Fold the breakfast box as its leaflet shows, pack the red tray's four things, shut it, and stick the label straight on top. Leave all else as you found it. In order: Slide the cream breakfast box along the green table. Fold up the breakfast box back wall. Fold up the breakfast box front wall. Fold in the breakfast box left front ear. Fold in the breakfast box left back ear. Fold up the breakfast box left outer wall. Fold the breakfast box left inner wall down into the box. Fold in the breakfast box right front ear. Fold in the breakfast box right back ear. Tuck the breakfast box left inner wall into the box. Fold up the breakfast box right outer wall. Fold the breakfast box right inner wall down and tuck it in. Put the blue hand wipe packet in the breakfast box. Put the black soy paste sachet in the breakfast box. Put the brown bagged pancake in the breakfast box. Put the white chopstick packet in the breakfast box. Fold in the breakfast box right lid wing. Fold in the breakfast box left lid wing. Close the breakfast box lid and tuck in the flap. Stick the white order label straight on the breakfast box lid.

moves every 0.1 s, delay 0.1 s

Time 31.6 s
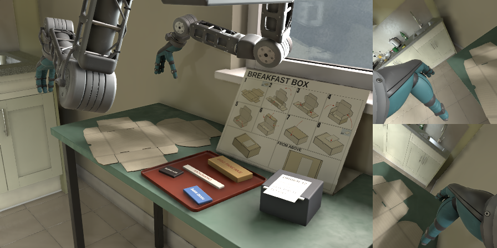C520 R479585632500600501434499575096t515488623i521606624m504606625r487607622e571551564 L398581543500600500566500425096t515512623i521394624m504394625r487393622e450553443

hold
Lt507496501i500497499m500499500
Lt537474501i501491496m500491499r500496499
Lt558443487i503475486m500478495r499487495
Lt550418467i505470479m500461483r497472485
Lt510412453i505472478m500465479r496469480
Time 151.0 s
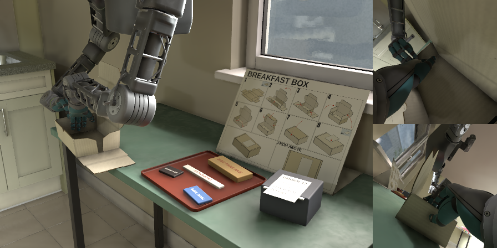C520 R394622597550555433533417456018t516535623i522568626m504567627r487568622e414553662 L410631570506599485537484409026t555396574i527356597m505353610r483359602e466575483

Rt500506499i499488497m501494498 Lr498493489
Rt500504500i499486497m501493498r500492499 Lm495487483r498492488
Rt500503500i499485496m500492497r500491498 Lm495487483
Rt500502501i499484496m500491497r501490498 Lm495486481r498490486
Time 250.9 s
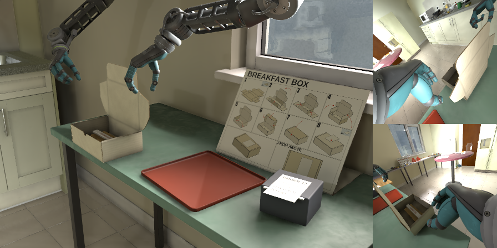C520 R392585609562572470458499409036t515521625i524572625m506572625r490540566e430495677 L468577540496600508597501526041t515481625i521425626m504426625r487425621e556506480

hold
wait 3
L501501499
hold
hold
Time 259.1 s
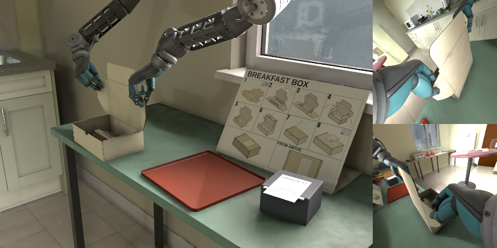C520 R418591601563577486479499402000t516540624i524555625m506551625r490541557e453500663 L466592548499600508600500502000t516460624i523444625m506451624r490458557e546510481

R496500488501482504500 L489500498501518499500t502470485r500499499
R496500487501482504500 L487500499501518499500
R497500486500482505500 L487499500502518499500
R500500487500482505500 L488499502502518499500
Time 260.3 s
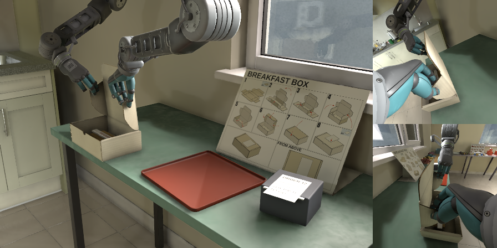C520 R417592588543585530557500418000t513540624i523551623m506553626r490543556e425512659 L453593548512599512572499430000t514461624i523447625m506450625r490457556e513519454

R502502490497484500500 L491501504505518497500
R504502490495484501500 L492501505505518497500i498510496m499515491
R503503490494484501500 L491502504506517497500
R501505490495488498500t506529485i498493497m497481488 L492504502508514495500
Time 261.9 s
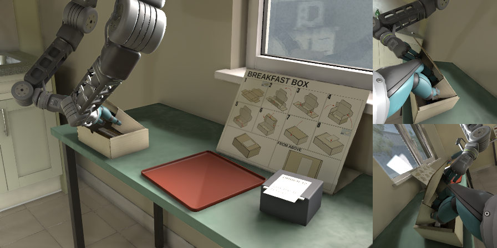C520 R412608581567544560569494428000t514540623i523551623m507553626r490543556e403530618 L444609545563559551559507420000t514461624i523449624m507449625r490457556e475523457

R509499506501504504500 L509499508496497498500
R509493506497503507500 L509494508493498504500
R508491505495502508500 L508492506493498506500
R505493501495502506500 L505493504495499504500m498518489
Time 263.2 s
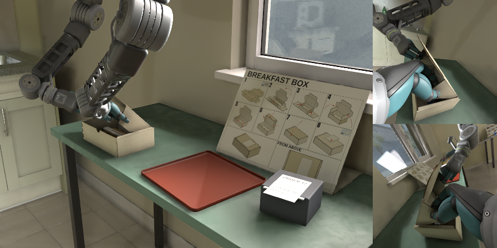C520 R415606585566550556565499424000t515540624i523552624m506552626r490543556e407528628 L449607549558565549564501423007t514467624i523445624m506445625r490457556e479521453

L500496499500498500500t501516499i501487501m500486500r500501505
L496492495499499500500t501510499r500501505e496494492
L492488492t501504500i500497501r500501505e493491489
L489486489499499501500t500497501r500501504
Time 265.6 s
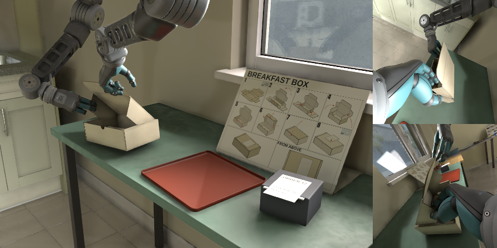C520 R415606585566550556565499424000t515540624i522551624m506552626r490543556e407528628 L454577543549568555587455479034t515479624i523431625m506428625r490460566e497508436

L500483513492487492500i501495501
L500483514492487493500i501494501
Rt506530486i500497499 L500485513492488493500
Rt505528486i500494498 L500489510494491494500i500500499
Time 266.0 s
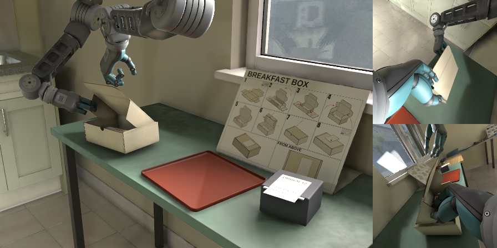C520 R415606584566550555565498424000t515541623i523553624m506552625r490543556e407528628 L454570549545569556583444502037t515479624i524426626m506428625r490460566e499514443

L500492506496494496500i500503499
L501496502498497498500
L501499501499499499500
hold
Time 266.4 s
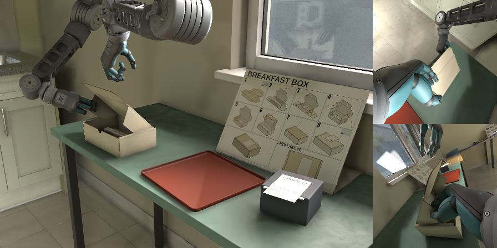C520 R415606584566551555565498424000t516541623i524553625m506552625r490543556e407528628 L454567551544570556580441511036t515479624i524428625m506428625r490460566e499518448

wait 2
Lt500502501i500497501m500499500r500500501
Lt500511502i499488502m500491501r500502510
Lt500523501i498475501m499479502r499495533
Lt500526499i497473499m498471501r498464552
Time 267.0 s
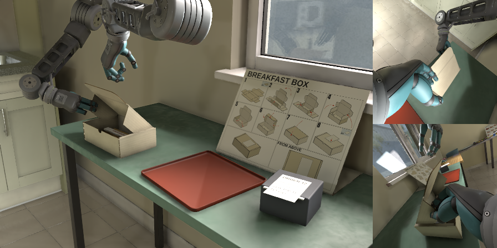C520 R415606584566551555565498424000t516541623i524553625m506552625r490543556e407528628 L454567551545570556579440512049t515485626i524420627m506423626r490461572e499518448

Lt500523497m498475499r496437543
Li499490497r498448522
Lr501467503
Lr501486498
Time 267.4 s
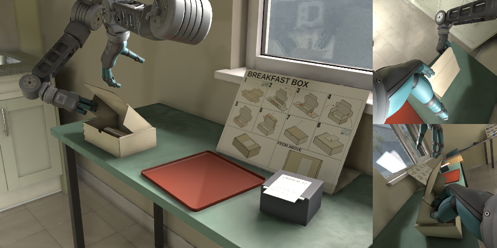C520 R415606584566551555565498424000t516541623i524553625m506552625r490543556e407528628 L454567551545570556579440511096t515511623i521396624m504395626r487404623e499518448

Lt500497501i500504501m500503500r501499498
L497501503498498500500t500485501i500517501m500512499r500509499
L494503507496496500500t500484501i500516501r500511500
L491504513494493499500t500488500i500512500m500511500r500512500e489514520
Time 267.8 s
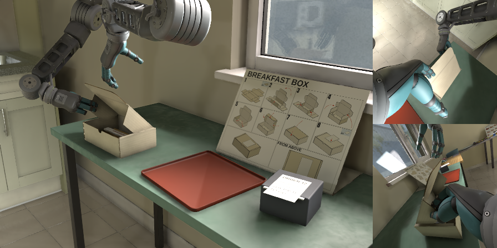C520 R415606584566551555565498424000t516541623i524553625m506552625r490543556e407528628 L453568552544571555579441514084t515503625i521406625m504402625r488403622e498519449

Rt503527487i498493497 L488505517492490499500t500492499i500505500m500511500r500510500e486518529
L485505519490488499500t500495500i500504500m500505500r500505500e486520536
L486506520490488499500m500505500r500503500e486519539
L485506520490488499500t500495500i500503500m500501500e485517540
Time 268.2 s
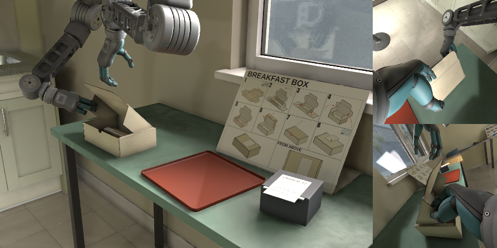C520 R415606584566550555565498424000t516541624i524553624m506552625r490543556e407528628 L447570559537577552575442533064t515492624i521414625m504412625r488413622e493526461

L486506520490488499500t500499500i500501500m500502500e486514540
L486505519490489500500m500502500
L486506517491491500500
L485507515493494501500m500501500
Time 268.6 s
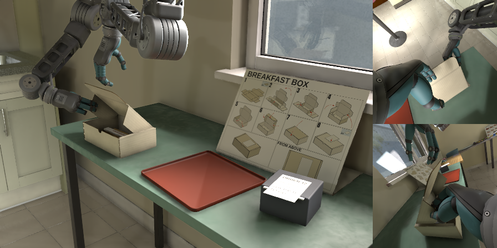C520 R415606584566550555565498424000t516541624i524553624m506552625r490543556e407528628 L440574568529585544566449555060t515491624i521416625m504415625r488414622e486533481

L485507512495497503500
L486507511497499503500
L486508510498500503500
L488507508498500503500
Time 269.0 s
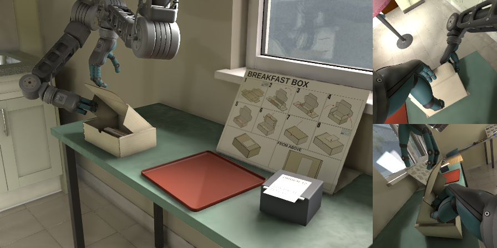C520 R415606584566551555565498424000t516541624i524553624m506552625r490543556e407528628 L434577572525588540566454559060t515491624i521416625m504415625r488414622e482534487

L492504506498500503500
L496502503
Lm500499500
hold
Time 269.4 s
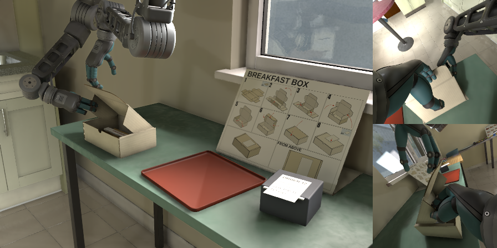C520 R415606584566551555565498424000t516541624i524553624m506552625r490543556e407528628 L431579574522590538568458560060t515491624i521416625m504416625r488414622e479534491

hold
Rt502517493i499496498m499485491 Lm500498500
R500500501500499501500t500503499i500499500m500497499
R499500502t500498500i500502500m500502500
R499500503500499501500t500496500i500504500m500504500
R498500504500499501500t500492500i501508500m500509499r500499501
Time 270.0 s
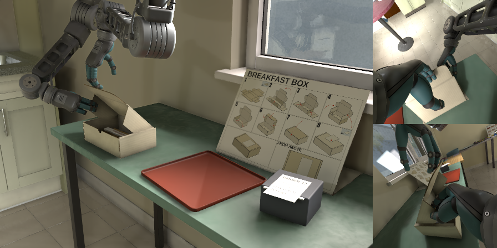C520 R415606584566551556565499424000t515539624i524555625m506554626r490543556e407528628 L431579574522590538568458560060t515491624i521416625m504416625r488414622e480534491

R498499503500498500500t500488500i500514500m500515499r500499505
R497498501499498500500i500514500m500514499r500497507 Lm499498501
R495496498499499501500t500494501i499506501m500506500r500498507
R491492495i500499501m500499501r500499505
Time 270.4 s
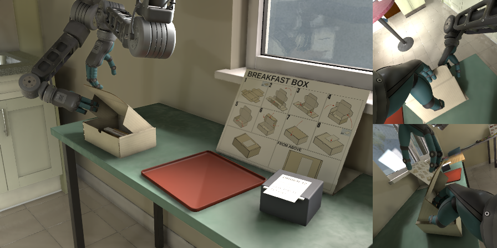C520 R414606585564552557567499426024t515529624i524568625m506568625r490542560e406528629 L431579574522590538568458560060t515491624i521416625m504415625r488414622e480534491

R488489491500500501500 Lm500499500
R486488488i500498500m500498500r500500502
R485488489500501501500e488497498
R482489495e483494502
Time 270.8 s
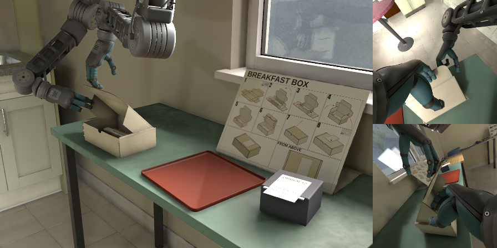C520 R409602582563553557567500426026t515526625i524567626m506568626r490541565e404527628 L431579574522590538568458560061t515491624i521416625m504415626r488414622e480534491

R478492504
R475496514
R473499520499500501500e484491506 Lm500500499
R475501522498501502500e482488510
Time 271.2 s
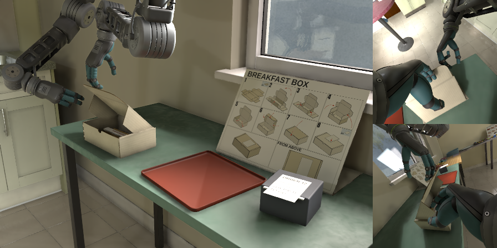C520 R400598583563553556567500425026t515526625i524567626m506567625r490540566e398525629 L431579574522590538568458560061t515491624i521416625m504415626r488414622e480534491

R479503520495502503500e488490512
R488506517492503504500
R494509514488505506500 Lm501499500
R499511512486505508500
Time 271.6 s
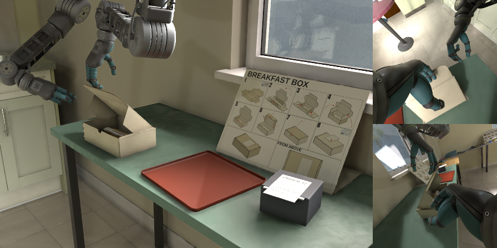C520 R391600591562560550565497424026t515526625i524567626m506567625r490540566e393521634 L431579574522590538568458560060t515491624i521416625m504415625r488414622e480534491

R500511511486505508500
R501511510485506508500
R500512511485506508500 Lm500499501
R501512511485506508500
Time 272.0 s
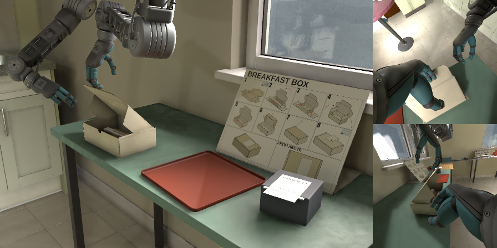C520 R391605595558576531559487420026t515526625i524567626m506567625r490540566e398518643 L431579574522590538568458560060t515491624i521416625m505415625r488414622e480534491

R500512511486506509500e518497514 Lm499499501
R501512512486506509500
R501512511485505508500
R501512511485505508500
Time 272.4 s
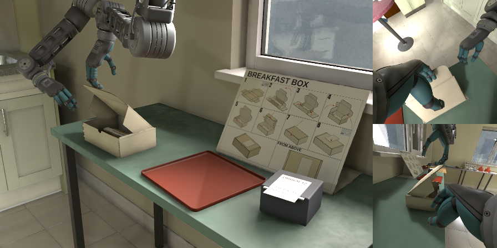C520 R391611600549587508554477419026t515526625i524567626m506567625r490540566e405516649 L431579574522590538568458560061t515491624i521416625m504415626r488414622e480534491

R501512511486506509500 Lm500500499
R502513511486506509500
R501513510485506508500
R501512509486505508500
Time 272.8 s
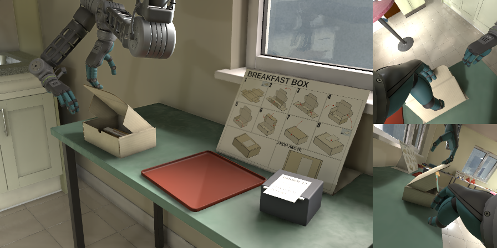C520 R391616604538591485551466421026t515526625i524567626m506567625r490540566e411516651 L431579574522590538568458560060t515491624i521416625m504415625r488414622e480534491

R501511509488504507500
R501509507491503506500
R500506504494503504500
R501503502497501502500
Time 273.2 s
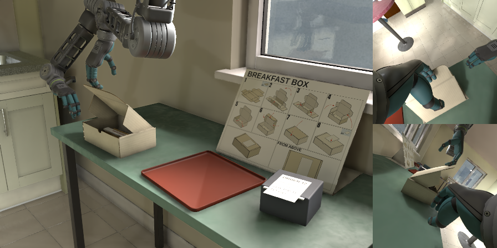C520 R390621606527590466550457425026t515526625i524567626m506567625r490540566e415519649 L431579574522590538568458560060t515491624i521416625m504415625r488414622e480534491

hold
R499500500500500500500 Lm500499501
hold
Ri500501500
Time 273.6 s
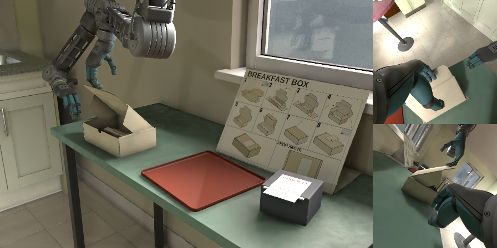C520 R390622607525589463550455426026t515526625i524567626m506567625r490540566e415519648 L431579574522590538568458560060t515491624i521416625m504415625r488414622e480534491

Rt515507500i501513501m501505502r500500501
Rt539524492i502536497m501528504r500499516
Rt549543476i503561483m500560496r497525548
Rt535556461i502558474m498572479r493577547
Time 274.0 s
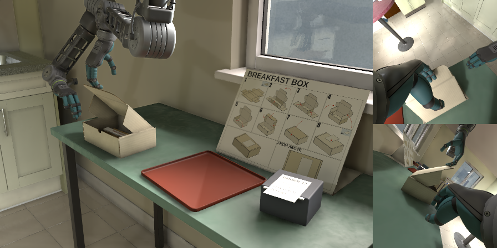C520 R390622607525589463550455426031t533533625i525582626m507576628r490539570e415519648 L431579574522590538568458560061t515491624i521416625m504415626r488414622e480534491

Rt503557455i500537476m497550478r493598516
Rt487539469i500515486r496574487 Lm500500499
Rt488518486i500506493m499510491
Rt493505497m500507493r500510491
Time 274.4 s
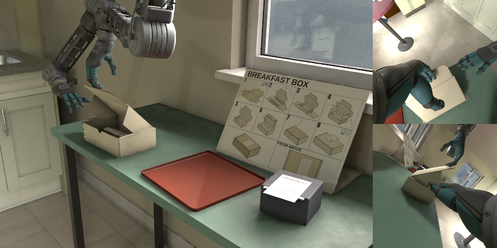C520 R390622607525589463550455426029t563599576i527640600m504646609r483632609e415519648 L431579574522590538568458560060t515491624i521416625m504415626r488414622e480534491

R501500499t498500501i500502498r500506494
R503504496500499500500t498500501
R506509492r500503497
R508515487500498500500
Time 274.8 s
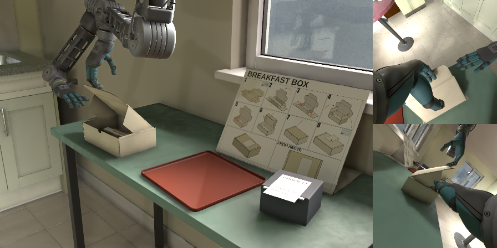C520 R391622606525589463550455426029t556604574i527644597m504653602r483643599e415520648 L431579574522590538568458560060t515491624i521416625m504415625r488414622e480534491

R511519484500498500500
R513517482500498500500 Lm500499501
R514513483500498500500
R513508485
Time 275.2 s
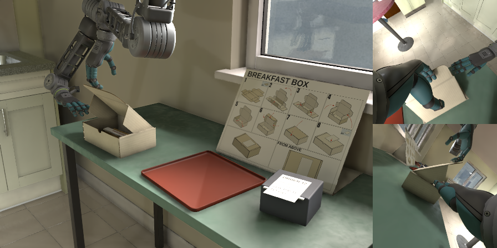C520 R396629600526589463552455427029t555604575i527644597m504653602r483644598e414524641 L431579574522590538568458560060t515491624i521416625m504415625r488414622e480534491

R512505486 L499501500
R511504489 L498503500499500501500
R508505492 L497505499497499503500e495499500
R504508495 L495508498495498506500
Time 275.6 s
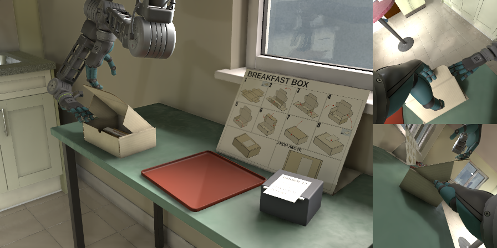C520 R401632594526589464553455428029t555604575i527644597m504653602r483644598e417526638 L431579574521590537568459561060t515491624i521416625m504415626r488414622e479533491

R501509498 L493512497493497508500
R500507500 L494514496492498508500
R500505501 L495515496493499508500
Ri500497504 L495516496494499507500
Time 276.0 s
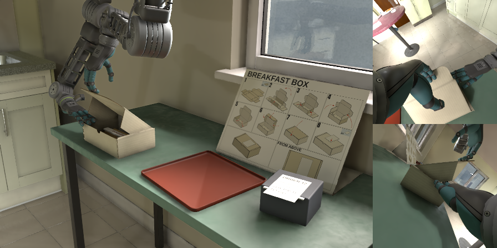C520 R402635593527589463553455428031t555604575i527646594m505654601r483644598e415527635 L428584573511595529569472566060t515491624i521416625m504416626r488414622e478533493

L496517497495500505500m500498499
Ri500496505m499498503 L498518499496500504500
Ri500496505 L499520499497500503500i500499500m501496500
Ri500495505 L502520501498500502500
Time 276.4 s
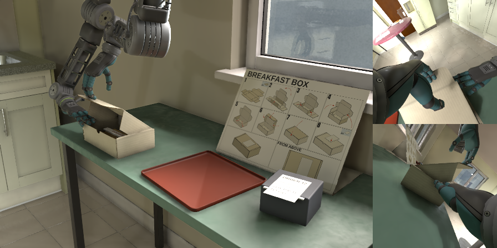C520 R402636593527589463552454428031t555604575i526646594m505655600r483644598e415527634 L426590571502598521571484569059t515491624i521416625m504417624r488416621e477533494

Ri501495505 L504519503500500500500m500495501e499500503
Ri501496505 L506518504504500496500m500495502
Ri501496505 L506517505507500494500
L509516508506501495500
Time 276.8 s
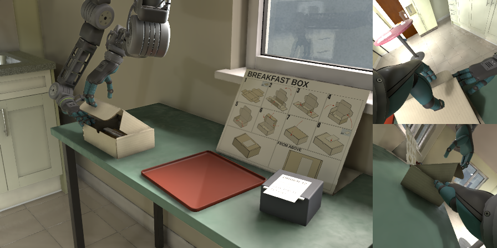C520 R402635593527589463552454428030t555604575i526644596m505655601r483644598e415527634 L426597572501598520571485569061t515491624i521415625m504414624r488415622e477533496

Rm499497503 L511514510m500501501
L511510510501500499500
Rm499497503 L510507508500500500500m500503500r500502500
Ri500495506 L507504506m499503500r500503500
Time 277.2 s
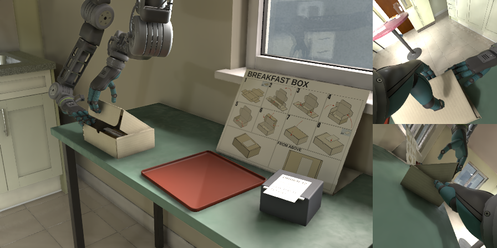C520 R402635593527589463552454429030t555604575i527644596m505653602r483644598e415527634 L429602574504597523571481568063t515491624i521414625m504411626r488413621e478534498

Li500502500m499504500
Lr499504500
Li500503501m500504500
Ri499494507m499499501 L503501502m500504500
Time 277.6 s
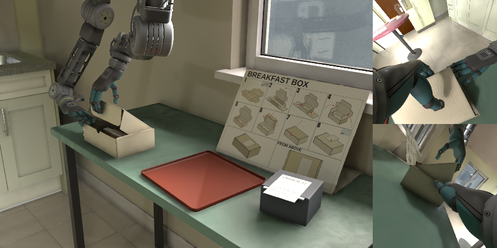C520 R402635593527589463552454429030t555604575i527645595m505652603r483644598e415527634 L430603575503597523571482568063t515491624i521414625m504413626r488413621e479534499

Lm500504500r500504501
Lm500504500
hold
hold
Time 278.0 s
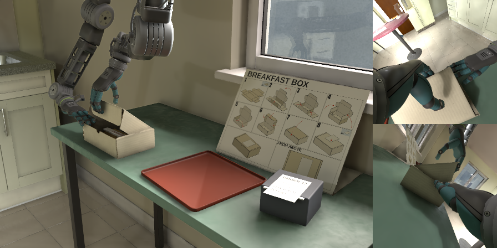C520 R402635593527589463552454429030t555604575i527645595m505652603r483644598e415527634 L430603575504597523571482568061t515491624i521416626m504415626r487415622e479534499

L501499500502501498500
L498496497502502497500i499501499m500503499
Rm499500501 L497493492502502498500i500500499r501501500
R499501501 L497490488501502499500
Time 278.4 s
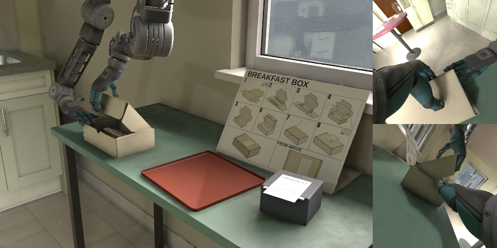C520 R402635593527589463552454429030t555604575i527645595m504652603r483644598e415527634 L430602575506597524572479567059t515491624i521417626m504416626r487417622e479534497

R499498501m499500500 L501490485499502501500i500498500m500501500e499500482
R497495504m499500499 L505489484497501504500r500499499e501500484
R493494510501501501500i499495505m499501499 L508488485496500504500m501500500r500498499e504499486
R487493517501502500500i499495505m500500499 L509488487497500503500
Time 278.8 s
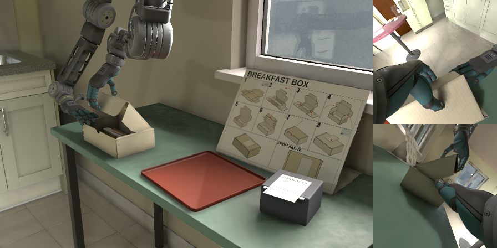C520 R402634593527589463553454428028t555604575i527642599m504653603r483644598e416527636 L430598569504597522574482565062t515492624i521415625m504416625r488417622e479534490

R483495522501502500500i500495504 L506491490498500503500t499498500
R481497525500502500500i500496503 L504494493498500502500m499500500
R486497527i500500499m501501500 L502497497
R495497529501500501500i500505495
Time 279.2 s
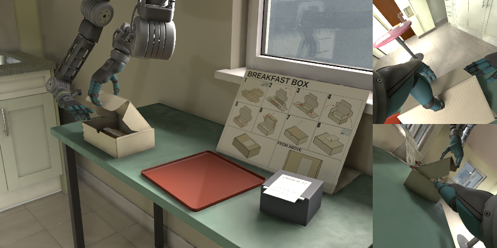C520 R395632602526589463551455427026t555604575i526636604m504653602r483644598e413525638 L433593564500598519575487565062t515492624i521415625m505415625r488415621e481533486

R510498532502498502500i500506494
R523499535502495502500i500504497m500500499
R531499537503494502500i500502498m500501498e514488523
R533499536503494502500e515487523
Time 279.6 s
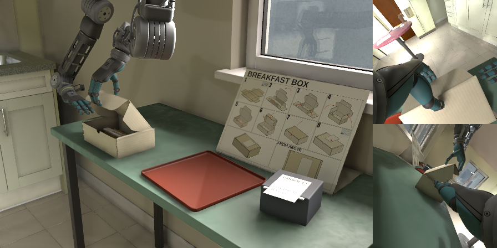C520 R398631616525590465554457427029t555604575i526643597m504654602r483644598e414522644 L433593564500598518575488565061t515492624i521415625m504415625r488415621e481533486

R536500534503495502500m500501498e518489520
R538501530502496501500m500502497e520490516
R542502525502498501500e522491513
R543503519502499502500m500503497e524491511
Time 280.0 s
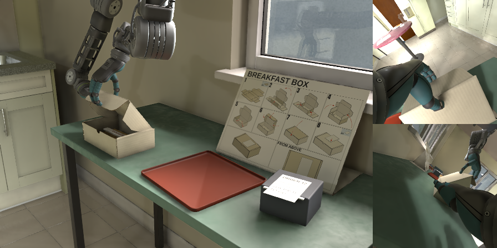C520 R416631632525593472561462430028t555604575i526643597m504651605r483644598e424516654 L433593564500598518575487565061t515491624i521415625m504415625r488415621e481533486

R543504506502500502500e526492508
R539503492501501501500m500503496e526493506
R535502477501502500500m500502497 Lt501498500
R533501466501503500500m500500499
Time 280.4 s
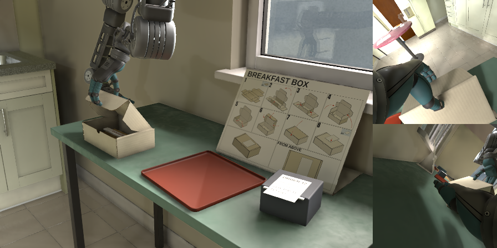C520 R431632634523594473561465429029t555604575i526643597m504654602r483644598e432513656 L433593564500598518575487565061t515491624i521415625m504415625r488415621e481533486

R533501461501503501500m500499501
R532501461501503501500
R531501462501503501500 Lt500499501
R529500464500503501500
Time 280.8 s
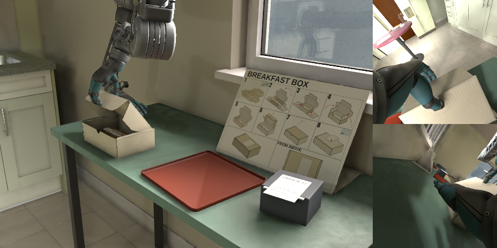C520 R446633619521594474559467426029t555604575i526643597m504654602r483644598e444512656 L433593564500598518575487565061t515491624i521415625m504415625r488415621e481533486

R523500472500502500500
R515500481
R507500491500501500500 Li500502500m500501500r499506500
Lt500494499i500505500m500502500
